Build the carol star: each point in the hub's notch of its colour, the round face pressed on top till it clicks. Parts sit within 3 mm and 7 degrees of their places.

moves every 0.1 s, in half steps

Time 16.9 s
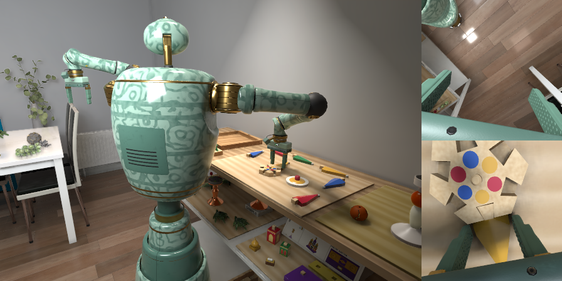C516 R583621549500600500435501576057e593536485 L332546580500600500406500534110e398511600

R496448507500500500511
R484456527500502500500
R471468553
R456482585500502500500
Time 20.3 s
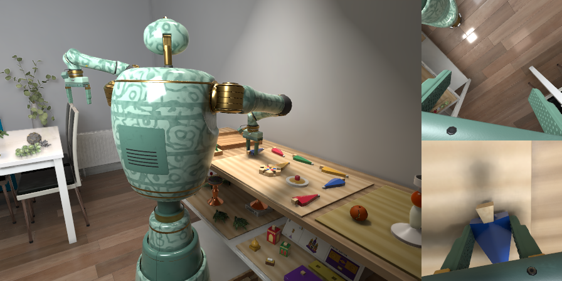C516 R558620596501600500439500579049e576542530 L332546580500600500406500534110e398511600

R512452472500512500500
R523466448500522500500
R537482418500536502500
R548494396498546502500
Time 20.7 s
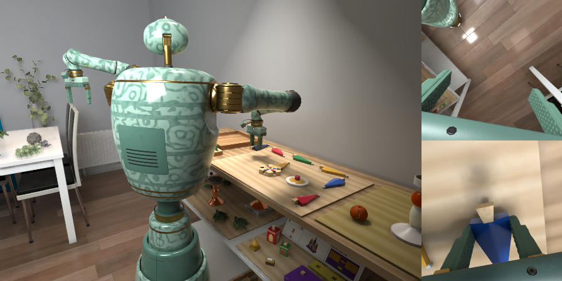C516 R563612586501600500453500588049e584537519 L332546580500600500406500534110e398511600

R552500384498548502500
R553502382498550500500
R553500382500552500500
R553502380500552500500
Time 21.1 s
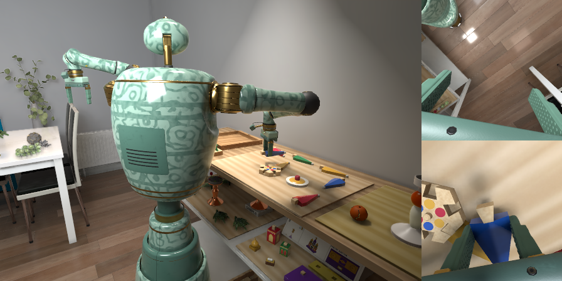C516 R575612561501600500488500599049e592536494 L332546580500600500406500534110e398511600

R551506382498550502500
R550510388498548502500
R541516408498540500500
R530522433498530500500
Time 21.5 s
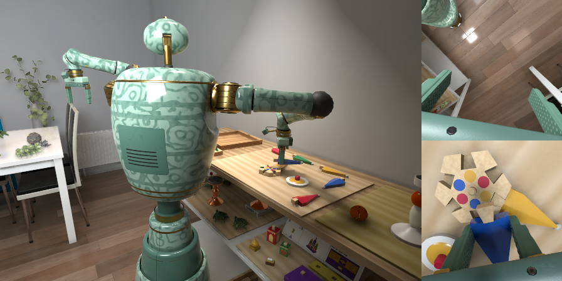C516 R584614540500600500519500598049e593533471 L332546579500600500406500534110e398511600

R518522463500518500500
R508518483
hold
hold
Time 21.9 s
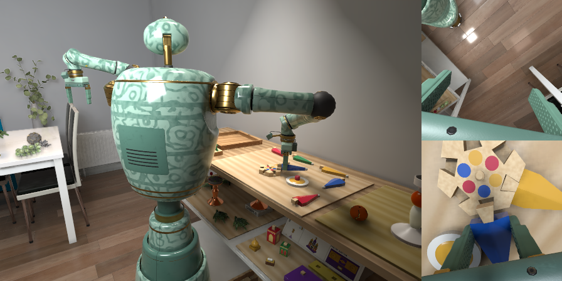C516 R587618533500600500530500595049e592533467 L332546580500600500406500534110e398511600

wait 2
R500500500
R500504500
R500508502
R500510502
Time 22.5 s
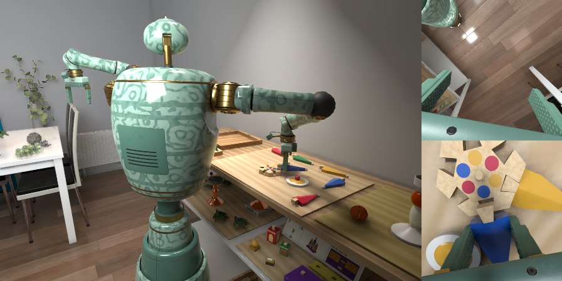C516 R587618533500600500530500595049e592533468 L332546580500600500406500534110e398511600

R498510500
R498510500
R500510500
R500510500500502500500
